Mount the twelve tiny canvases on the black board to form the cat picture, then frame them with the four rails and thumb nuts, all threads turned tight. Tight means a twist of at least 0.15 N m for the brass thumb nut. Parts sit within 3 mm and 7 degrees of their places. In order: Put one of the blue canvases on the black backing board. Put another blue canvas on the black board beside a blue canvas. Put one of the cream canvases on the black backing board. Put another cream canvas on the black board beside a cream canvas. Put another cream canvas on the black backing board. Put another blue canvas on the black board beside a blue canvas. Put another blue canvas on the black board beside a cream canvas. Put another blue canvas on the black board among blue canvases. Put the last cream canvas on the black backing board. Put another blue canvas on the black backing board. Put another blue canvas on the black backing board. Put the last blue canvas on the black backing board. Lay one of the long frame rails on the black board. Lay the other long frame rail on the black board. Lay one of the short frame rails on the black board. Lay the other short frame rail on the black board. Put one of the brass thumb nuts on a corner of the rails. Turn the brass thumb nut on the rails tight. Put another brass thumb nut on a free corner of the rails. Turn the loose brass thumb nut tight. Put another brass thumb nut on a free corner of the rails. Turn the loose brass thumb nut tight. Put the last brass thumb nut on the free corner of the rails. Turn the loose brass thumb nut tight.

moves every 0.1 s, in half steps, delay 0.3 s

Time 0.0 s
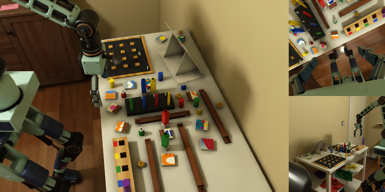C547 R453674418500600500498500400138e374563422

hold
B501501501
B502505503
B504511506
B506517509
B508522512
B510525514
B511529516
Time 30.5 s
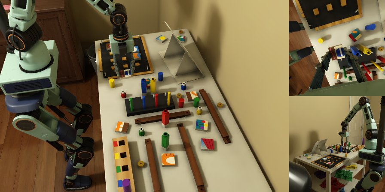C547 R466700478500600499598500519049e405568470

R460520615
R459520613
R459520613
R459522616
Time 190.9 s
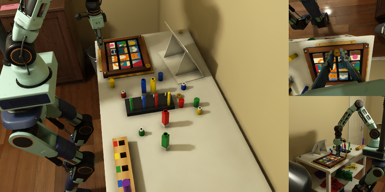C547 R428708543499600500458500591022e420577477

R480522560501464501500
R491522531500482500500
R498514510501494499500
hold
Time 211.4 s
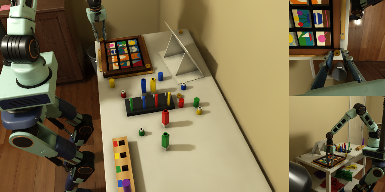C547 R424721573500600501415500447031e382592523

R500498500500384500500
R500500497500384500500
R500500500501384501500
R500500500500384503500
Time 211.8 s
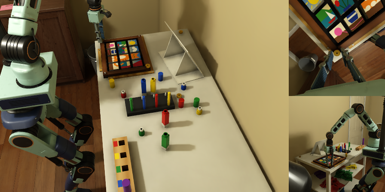C547 R424720573500600500489500401031e390590519

R500500500499384501500
R500500500500384500500
R500500500500384500500
R500500500500382500500
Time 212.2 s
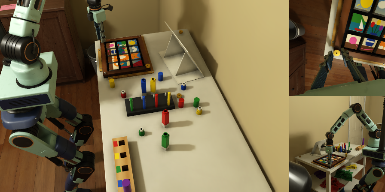C547 R424720573500600500570500429031e398589515

R500500500499382501500
R499500499499384501500
R500500500501384501500
R500500500501382501500
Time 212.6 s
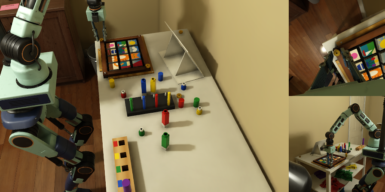C547 R424720573501600500599499510031e406590512

R500500500500382500500
R499502499500384500500
R499502499499384501500
R500500500499384501500
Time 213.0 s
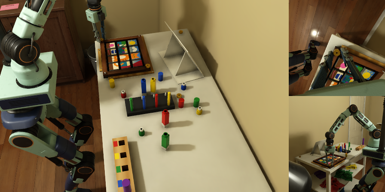C547 R424720573500600500555499584031e415592508

R501500501501384501500
R500500500501382501500e532516484
R500500500500382500500
R499500501500384500500
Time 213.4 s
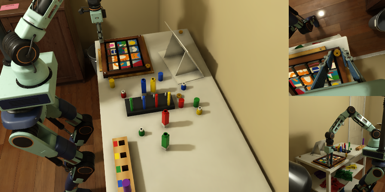C547 R424720573500600500470500595031e423595505

R500500500500382500500
R500500500500390500478
R500500500499428501500
R500500500500466503500
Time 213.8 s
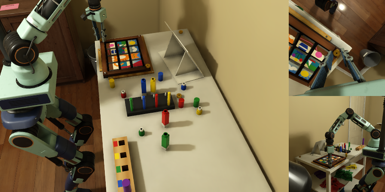C547 R424720573500600500407500536031e430599502

hold
R499500501500498500500
hold
hold
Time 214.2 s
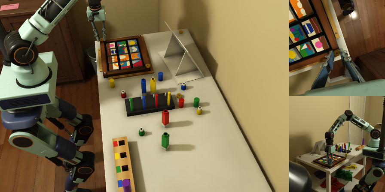C547 R424720573500600500400500491023e435603500

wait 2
R500500500500548500500
R500502500501594499500
R500502500501608499500
R500502500500610500500
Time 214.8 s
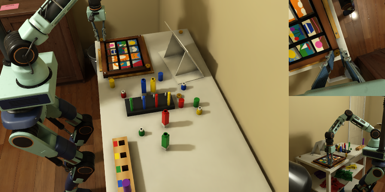C547 R424720573500600500400500491022e435604500

R500502500499612499500
R500502500499610499500
R500502500499612499500
R500502500499610499500
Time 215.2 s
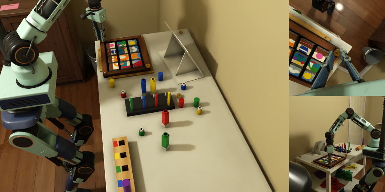C547 R424720573500600501422499563022e429598502

R500502500499608499500
R500502500499610499500
R501502499499610499500
R501502499499612499500
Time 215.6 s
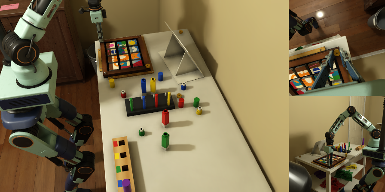C547 R424720573500600501494499600022e421594505

R501502499499610499500
R501502499497610500500
R501502499497610500500
R501502499499610499500
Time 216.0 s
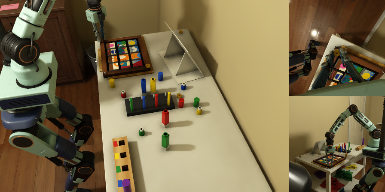C547 R424720573500600501571499571022e414591509

R500502497499610499500
R500502497499610499500
R500502497499610499500
R500502497499610499500
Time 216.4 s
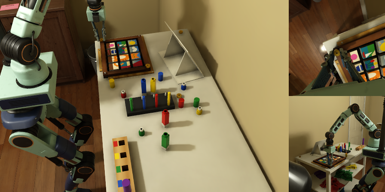C547 R424720574500600500600500495022e406590512

R500502497499610499500
R500502500499610499500
R500502500499610499500
R500502500499610499500
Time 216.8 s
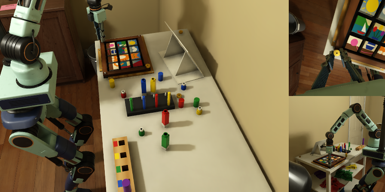C547 R424720573500600500562500422022e399589515

R500502500499612499500
R500500500499608499500
R500500500500592500500
R500500500500574500500
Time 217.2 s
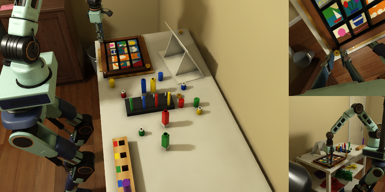C547 R424720573500600500484500401022e392590518

R500500500500552500500
R500500500500492500500
hold
hold
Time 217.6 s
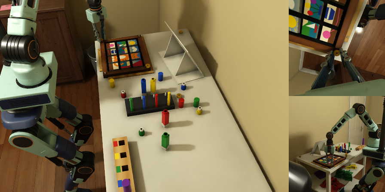C547 R424720573500600501424500435022e385591521

hold
hold
R500500500500498500510
hold
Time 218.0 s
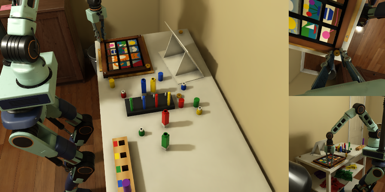C547 R424720573500600501426500433022e386591521

hold
hold
hold
hold
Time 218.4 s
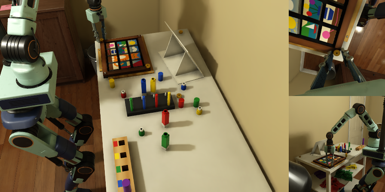C547 R424720573500600501427500432032e386591521

R500480500
R504462496500500500505
R523460475500492500500
R545470452500480500500
R567478431500472500500
R577484419500468500500
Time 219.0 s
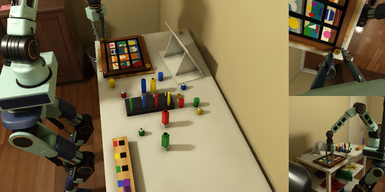C547 R424716573500600501427500432033e385589519

R582488415499466501500
R583490413499464501500
R580492413500466500500
R582494415500466500500
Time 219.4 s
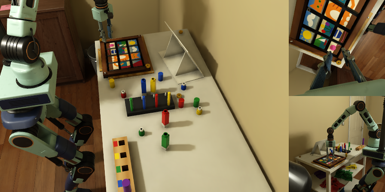C547 R438711559500600501441501419037e393583510

R583496413499464499500
R583496413499464499500
R583498413500464500500
R585498412500464500500
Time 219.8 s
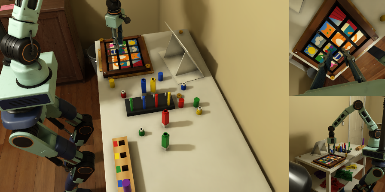C547 R456709540499600501465501406037e404580501

R583502413499464499500
R582502415499466499500
R583502416500466500500
R583504413500466500500
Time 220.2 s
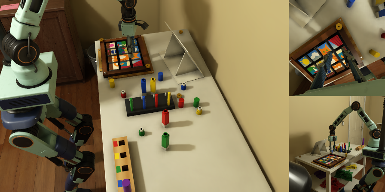C547 R475708521499600501491501400037e416580491

R583506413499464499500
R582506415499464499500
R584506415501466499500
R583508413501466499500e551540458
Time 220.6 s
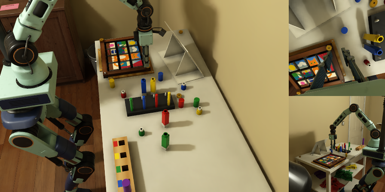C547 R493709502499600500518501402037e427584482

R582514415499464499500
R580520419499466499500
R573524426501470499500
R561526437501474499500
